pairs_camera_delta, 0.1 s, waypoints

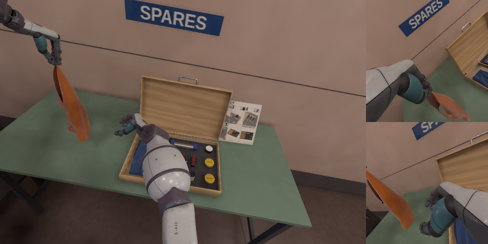R -300 27 837, -88 27 38, 11 -66 74, 49, tips 21 24 153, 30 93 154, 6 93 154. L -554 -264 747, -14 73 67, -36 59 -72, 0, tips 21 -54 152, 31 -66 156, 7 -52 149. Base. Camera 928, 13 -73 -67

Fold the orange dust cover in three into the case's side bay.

R: position x=+0 y=+0 z=+0 thumb thumb_x=+0 thumb_y=+0 thumb_z=+0 middle middle_x=+0 middle_y=-1 middle_z=+0 | L: position x=+0 y=+0 z=+1 rotation rx=-0.2 ry=+0.3 rz=-0.3 grip=+1 thumb thumb_x=+6 thumb_y=-34 thumb_z=-18 index index_x=-4 index_y=+32 index_z=-15 middle middle_x=+0 middle_y=+3 middle_z=-2 | base forward=+0 left=+0 turn_left=+0.0
